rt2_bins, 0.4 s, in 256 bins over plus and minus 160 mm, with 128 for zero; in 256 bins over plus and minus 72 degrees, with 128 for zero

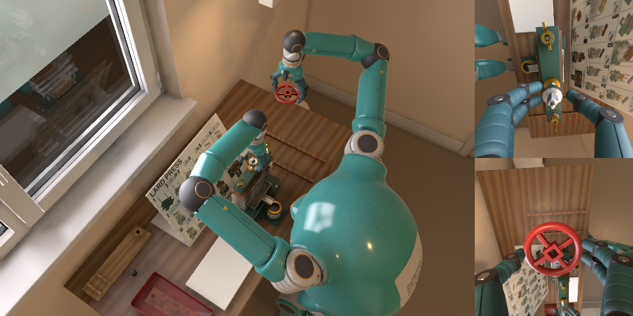R 409 -343 378, -1 0 -100, -100 -1 1, 85, tips 0 -52 145, 12 50 147, -12 49 147. L 385 -65 305, 4 -4 -100, 99 -11 5, 36, tips 0 28 145, 12 -26 147, -12 -25 146. Base. Camera -7 602 1511, 31 -45 -84, -84 -55 -1

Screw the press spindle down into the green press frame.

0 128 128 128 128 128 128 113 128 128 128 128 128 128 128 128 128 128 128 129 126 132 211 197 128 124 128 128 132 128 128 131 128 128 128 128
